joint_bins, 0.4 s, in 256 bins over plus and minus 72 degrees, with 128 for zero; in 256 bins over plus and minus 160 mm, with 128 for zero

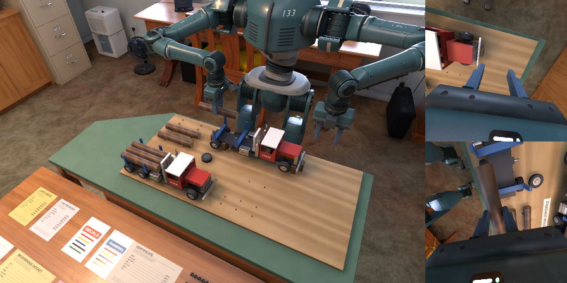R joints 76 39 -87 123 -102 91 -7, 348 -114 161, 0 0 -100, 100 1 0, 29. L joints 111 71 -120 123 -90 78 -129, 365 306 187, 0 0 -100, -1 100 0, 50. Torso joints 502. Base. Camera 1116 342 845, -61 -39 -69, -49 87 -6

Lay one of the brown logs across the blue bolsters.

123 104 123 112 121 126 136 41 128 128 128 128 128 128 128 116 128 128 128 128
